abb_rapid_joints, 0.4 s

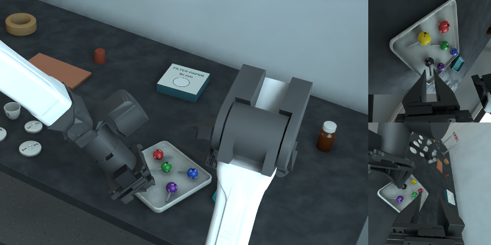R joints -1 24 123 -8 34 92, 463 -140 134, 39 82 -41, 76 -3 65, 38. L joints 48 35 103 6 78 -91, 420 -81 28, 23 -56 -80, 54 -61 58, 18. Camera -386 -380 852, 76 22 -61, 34 -94 8
T_ROB_R: MoveAbsJ [-0.8,23.6,122.8,-8.4,33.9,92.0], vmax, fine, tool0;
T_ROB_R: g_MoveTo 37.8;
T_ROB_L: MoveAbsJ [47.5,35.3,103.2,6.3,78.1,-90.6], vmax, fine, tool0;
T_ROB_L: g_MoveTo 18.0;

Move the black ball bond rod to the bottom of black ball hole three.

T_ROB_R: g_MoveTo 37.3;
T_ROB_L: MoveAbsJ [47.5,35.5,102.8,6.3,78.1,-90.6], vmax, fine, tool0;
T_ROB_L: g_MoveTo 0.0;
